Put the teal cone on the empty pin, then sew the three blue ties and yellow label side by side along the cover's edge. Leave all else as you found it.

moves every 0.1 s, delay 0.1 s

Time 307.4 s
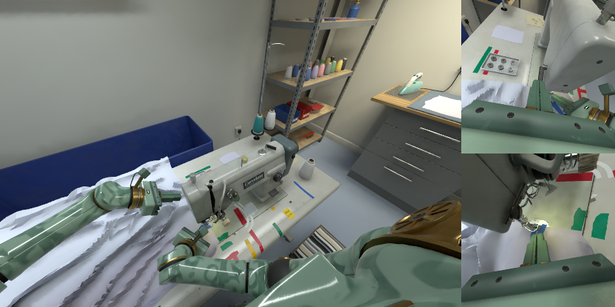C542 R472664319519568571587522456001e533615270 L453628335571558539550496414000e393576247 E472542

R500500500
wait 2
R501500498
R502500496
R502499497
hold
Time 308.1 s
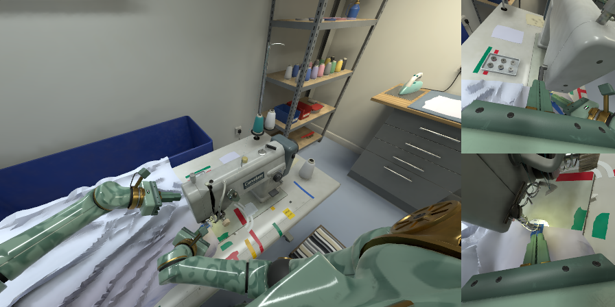C542 R473664319519568571587522456001e533615269 L453628335571558539550496414000e393576247 E472542

hold
hold
L514504507
L527510514
R501500500 L522517512
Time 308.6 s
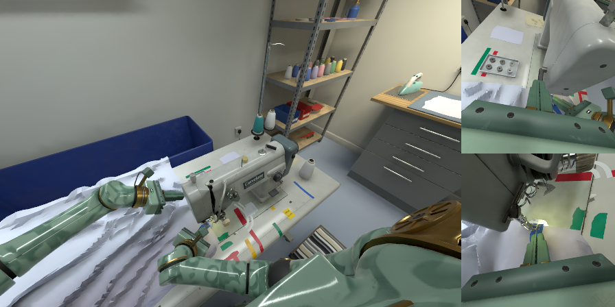C542 R473664319519568571587522456001e533615269 L459631338571558539550496414000e398578251 E472542

L510521506
L507520504
L510518505
Re501499507 L507510505
Re501498513 L503504502
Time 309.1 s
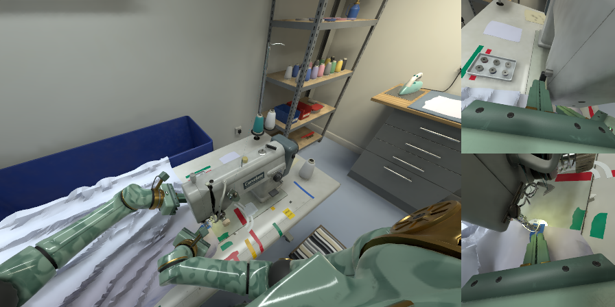C542 R473664318519568571587522456001e533615269 L464640341571558539550496414000e405582254 E472542

R500500500499500498500e498497512 L499499500
R499500500496500492500e489496505 L495498498
R500499500494500488514 L494497498
R500499499496500492500 L496497499
hold
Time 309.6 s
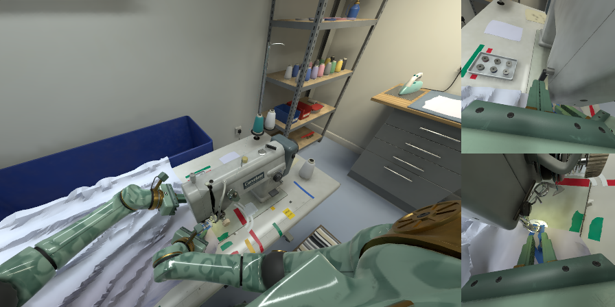C542 R473664319527569567589509455015e529613273 L462639341571558539550496414000e405582254 E472542

hold
R502496497498500499500
R506485486494498496500e506502497
R513478478489495495496e516505496
R524483482485490499500e534509498
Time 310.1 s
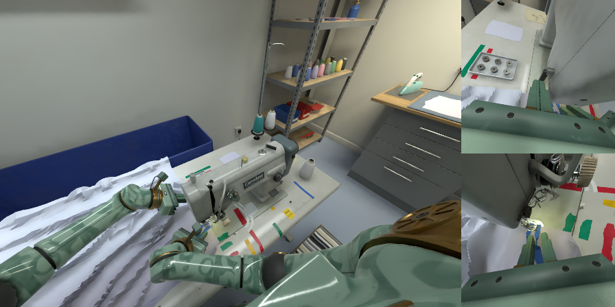C542 R476659313528574562591501458012e532614272 L462639341571558539550496414000e405582254 E472542

R532491487482487503496e549510500
R536493489481486505500e553507502
R537492489481486505500e552503502
R536492489481487505500e549499502
R536492489481487506493
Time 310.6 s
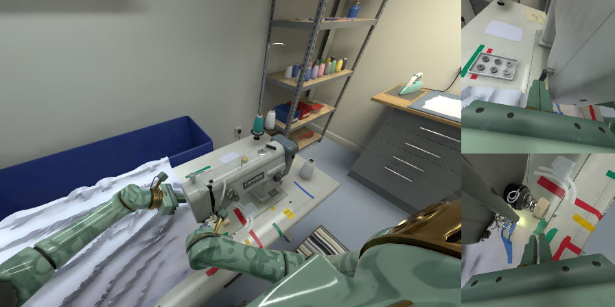C542 R492654307509591540598499481007e554617272 L462639341571558539550496414000e405582254 E472542

R536491491481486506500
R537490495482488506500
R538489502485493507500
R539489510489500508500
R539488519493506508500
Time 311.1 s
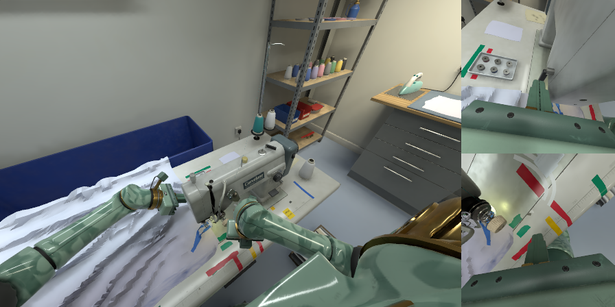C542 R514649306490599509599510497000e585610275 L462639341571558539550496414000e405582254 E472542

R539488525496510508500
R539487529497512508500
R539487531497512509500
R539487532497512509500e531475495
R539487532497512509500e524479493
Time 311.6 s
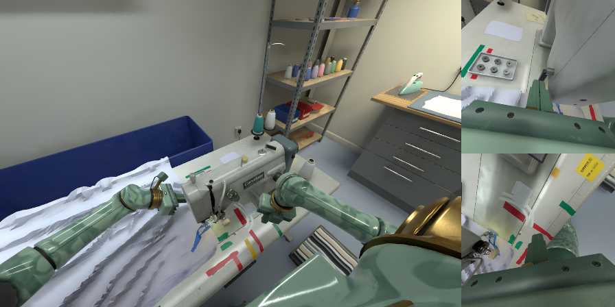C542 R533643320477597505595524478000e603598276 L462639341571558539550496414000e405582254 E472542

R538487532497512508500e519482493
R538486532498511508500e514486494
R538485533501506508500e510491494
R538485535506500508500e506495494
R537484536511494507500e502499495
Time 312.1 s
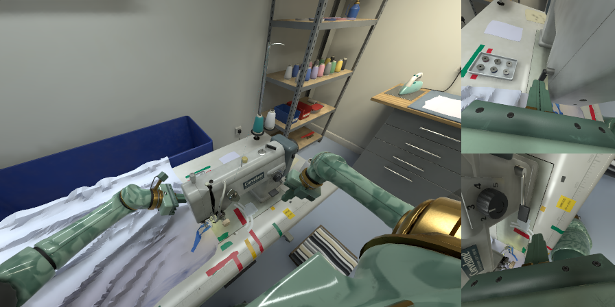C542 R554635338462592508585538463000e613589272 L462639341571559539550496414000e405582254 E472542

R536483535513491506500e499502499
R535483535514490506500e497503504
R534483535514490507500e496502509
R534483535514490507500e495500515
R534482535514490506500e495498520
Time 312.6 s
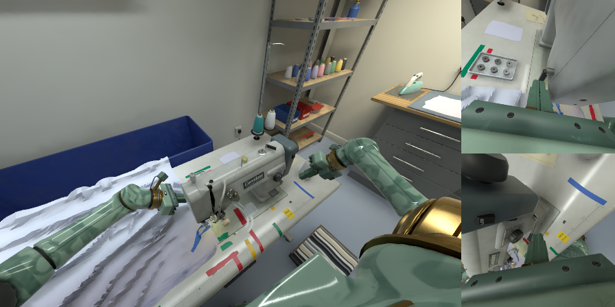C542 R573626357447582521582556488000e613589273 L462639341571559539550496414000e405582254 E472542

R533482536514490506500e495495526
R528482537514491507500e493493531
R518480540515492508500
R505479542515494509500
R493479545515496511500
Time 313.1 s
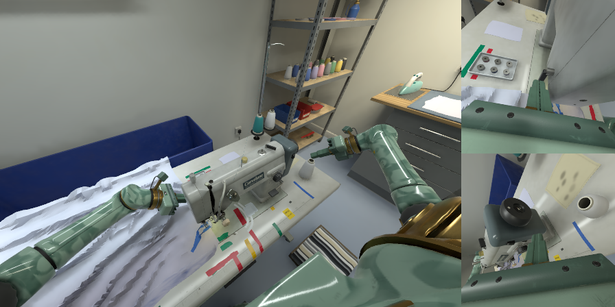C542 R587616378431566531572567518000e609586289 L462639341571559539550496414000e405582254 E472542

R487480542514497511500
R489488524508498506500
R495496507
hold
hold
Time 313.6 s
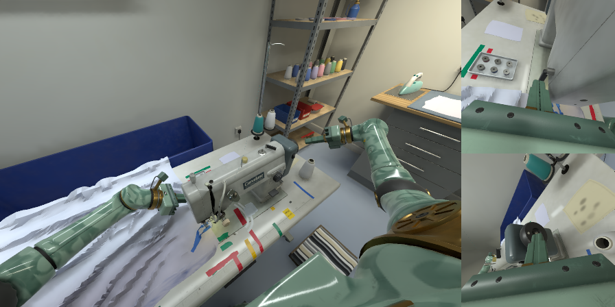C542 R584609392423551537563571532000e601583303 L462639341571559539550496414000e405582254 E472542

hold
hold
R500500500 L500500500
L501500500
hold
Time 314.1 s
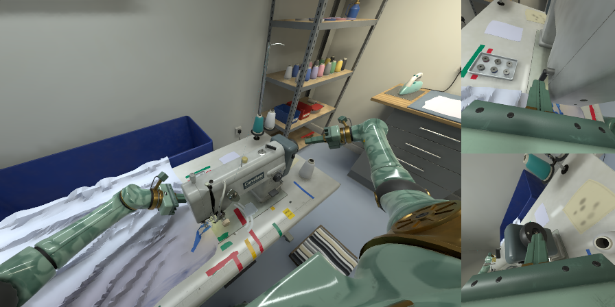C542 R584609392423552537563571532000e601583303 L462640341571559539550496414000e405582254 E472542

hold
R489510498
R479519495
R478517492
R482512492
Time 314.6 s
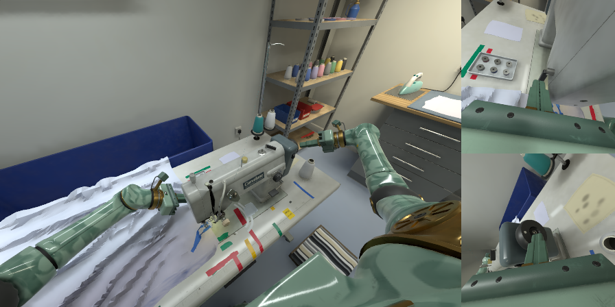C542 R577615390423552537563571532000e599588300 L462640341571559539550496414000e405582254 E472542

R485523502
R482534514
R472518527
R470487531
R483462512 L498499499
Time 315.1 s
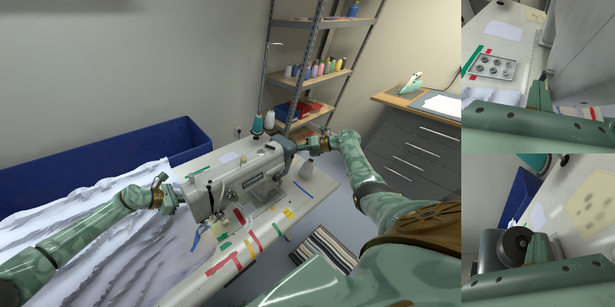C542 R568621399423552538563571531000e590587308 L462640340571559539550496414000e404582253 E472542

R501457486e515501487
R513481466
R517509460
R505535478499498501500
R488543503
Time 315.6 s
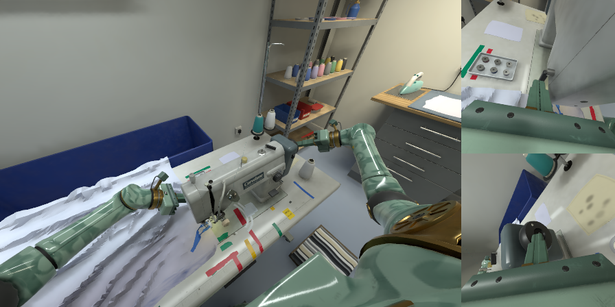C542 R575618390424551540563571531000e596591299 L462639341571559539550496414000e404582254 E472542

R473522524
R468494532
R480466516
R497456491
R511475469
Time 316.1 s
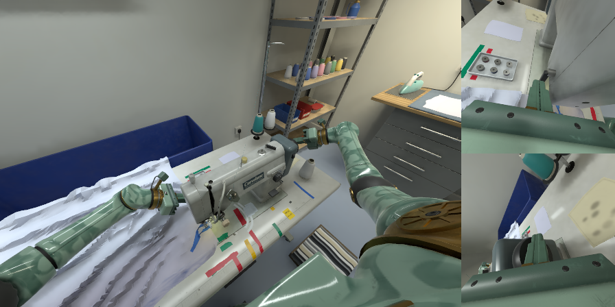C542 R569615399424552539564571531000e591586308 L462640340571559539550496414000e405582253 E472542

R517501459
R507529475
R492541496
R487530504
R489515501
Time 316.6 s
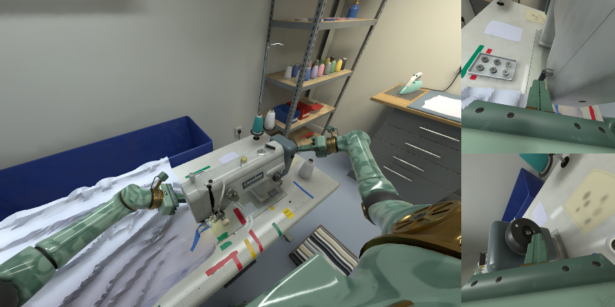C542 R574622392423550540563571532000e595591300 L462639341571559539550496414000e404582254 E472542

hold
hold
hold
hold
L502507508
L505514516
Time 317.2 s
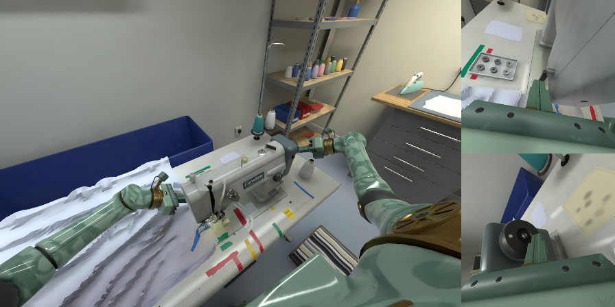C542 R573623392423550539563571532000e594591301 L462640341571559539550496414000e405582254 E472542

L509512514
L511506507
L509501499
L505500494
L500499491
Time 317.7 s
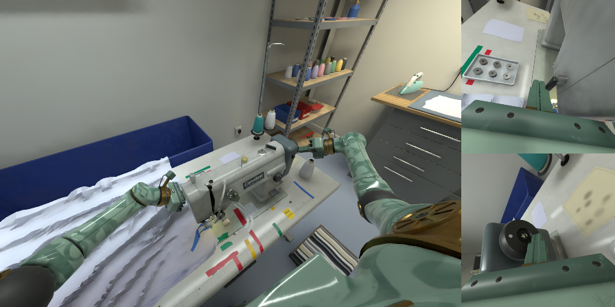C542 R573623392423550539563571531000e594591301 L466644346571558539550496414000e414584259 E472542

L493497489
L489494487
L489491487
L492487489
L494485490
